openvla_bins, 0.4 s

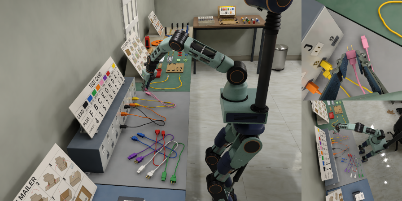R -41 -95 1977, -20 63 75, 80 -34 50, 26. Base. Camera 968, -7 -87 -48

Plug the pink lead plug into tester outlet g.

121 136 46 123 55 88 0 128 128 128
